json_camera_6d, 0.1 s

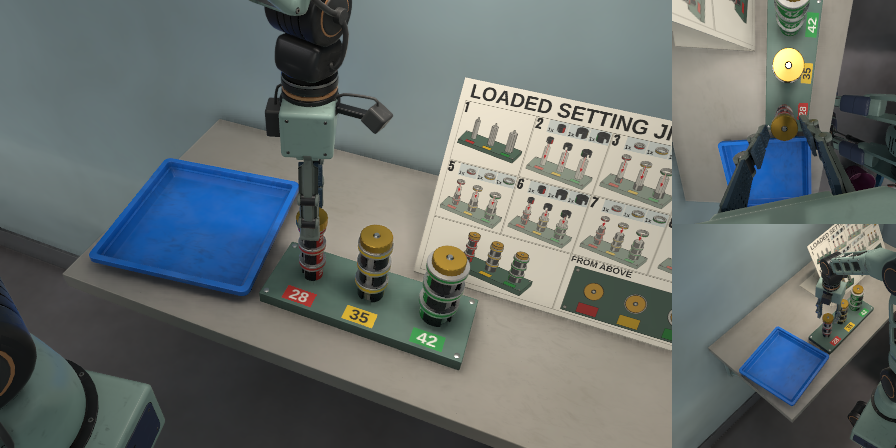R -33 -19 738, -2 72 70, -6 70 -72, 54. Base. Camera 653, 2 -72 -70
{"arm": {"position": [-0.033, -0.019, 0.738], "rotation": [0.998, 0.056, -0.031, -0.061, 0.696, -0.715], "gripper": 0.054}, "base": [0.000, 0.000, 0.000]}

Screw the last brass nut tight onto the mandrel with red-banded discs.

{"arm": {"position": [-0.034, -0.022, 0.734], "rotation": [0.998, 0.055, -0.031, -0.060, 0.697, -0.715], "gripper": 0.070}, "base": [0.000, 0.000, 0.000]}
